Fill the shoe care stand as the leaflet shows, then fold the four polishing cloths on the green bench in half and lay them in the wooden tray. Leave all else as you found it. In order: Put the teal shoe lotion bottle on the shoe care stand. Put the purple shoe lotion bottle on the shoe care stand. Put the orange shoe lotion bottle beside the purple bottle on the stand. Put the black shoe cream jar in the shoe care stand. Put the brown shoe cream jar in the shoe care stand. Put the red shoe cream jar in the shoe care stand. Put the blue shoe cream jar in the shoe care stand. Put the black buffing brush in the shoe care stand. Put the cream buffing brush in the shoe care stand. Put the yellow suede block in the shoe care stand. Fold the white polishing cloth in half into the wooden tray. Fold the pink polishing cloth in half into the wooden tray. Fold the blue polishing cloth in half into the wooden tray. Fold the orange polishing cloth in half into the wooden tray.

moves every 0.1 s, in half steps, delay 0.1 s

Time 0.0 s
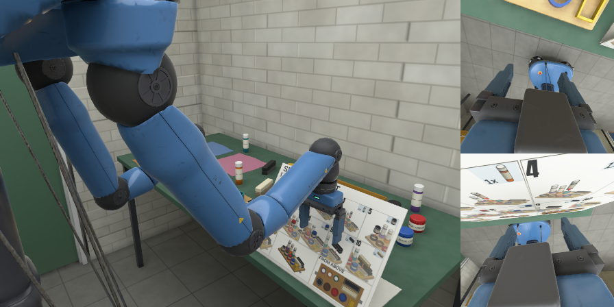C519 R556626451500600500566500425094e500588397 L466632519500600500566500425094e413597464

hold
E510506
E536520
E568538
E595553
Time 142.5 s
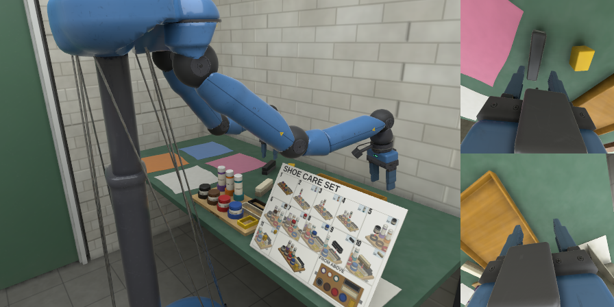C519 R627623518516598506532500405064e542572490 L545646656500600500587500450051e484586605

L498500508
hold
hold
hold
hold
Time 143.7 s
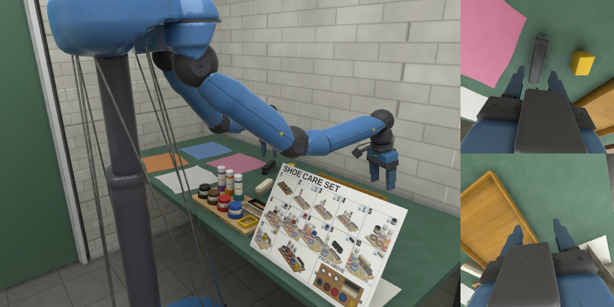C519 R627623518516598506532500405064e542572490 L544647657500600500587500451051e484586606

L500524500
L500528500501500498497
L500528500
L497528501500500500500
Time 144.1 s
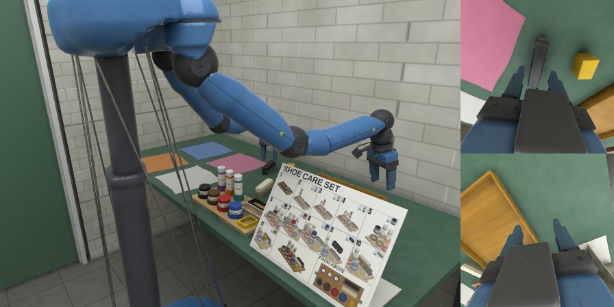C519 R627623518516598506532500405064e542572490 L545652657500600500587500451051e484585606

L499528502
L500528500
L500522500
L500516500
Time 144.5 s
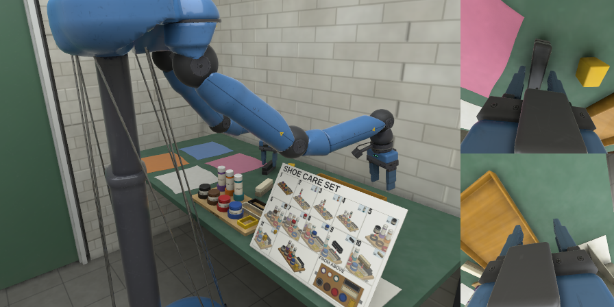C519 R627623518516598506532500405064e542572490 L544659657500600500587500451048e485584607

hold
hold
hold
L498500499
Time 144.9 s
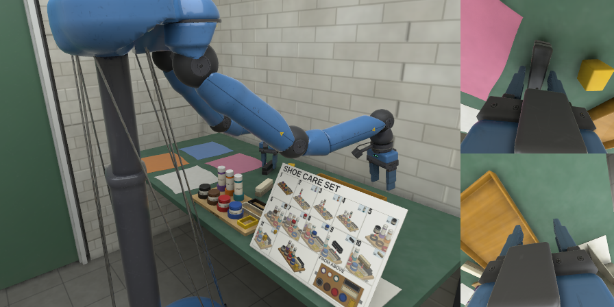C519 R627623518516598506532500405064e542572490 L544660657500600500587500451048e485584607

L498500499500500500460
L500500500500500500460
L500500500500500500460
hold
L500498500500500500465
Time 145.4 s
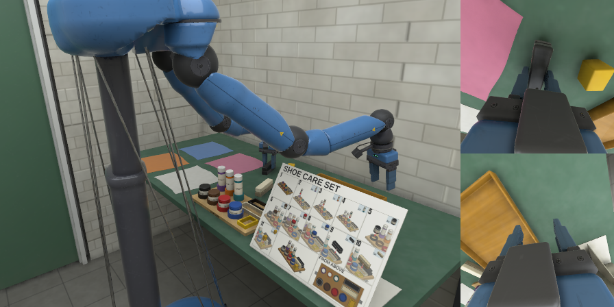C519 R627623518516598506532500405064e542572490 L544660657500600500587500451030e485584607

hold
hold
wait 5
L498490499
L498478499
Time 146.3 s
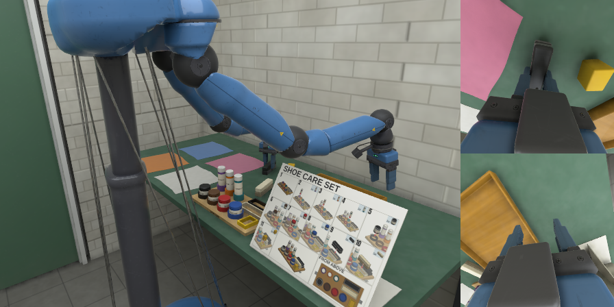C519 R627623518516598506532500405064e542572490 L544660657500600500587500451029e485584607

L500466500
L500458500
L499456497
L500456496
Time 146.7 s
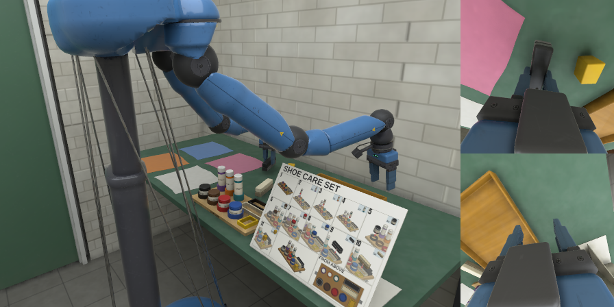C519 R627623518516598506532500405064e542572490 L544652657500600500587500451029e483586606

L501458489
L503464479500496500500
L506474459500488500500
L507484442500480500500
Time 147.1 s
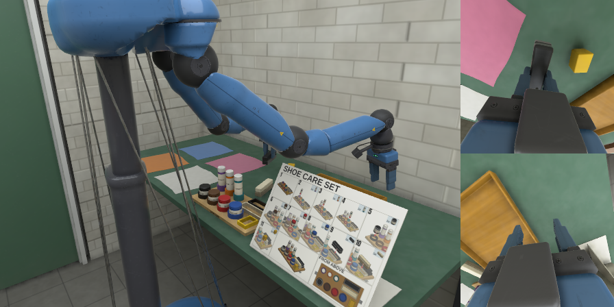C519 R627623519516598506532500405064e542572490 L545644654500600501588500453029e482588602

L507494428500476500500
L509498423498476499500
L509498423498476499500
L509498423499478502500
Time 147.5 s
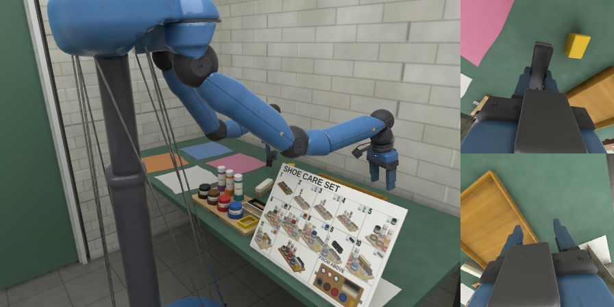C519 R627623518516598506532500405064e542572490 L547643638500600500595500469029e479592594

L509500423499478502500
L509500423498476499500
L506500424498476499500
L505498423500476500500
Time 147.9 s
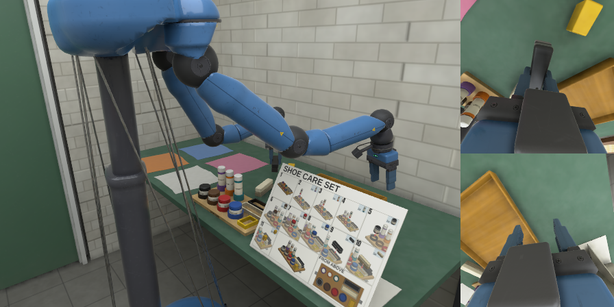C519 R627623518516598506532500405064e542572490 L549642621500600500599500487029e477595586

L503498422500476500500
L501500421500474500500
L498500422498474499500
L494500422498474499500
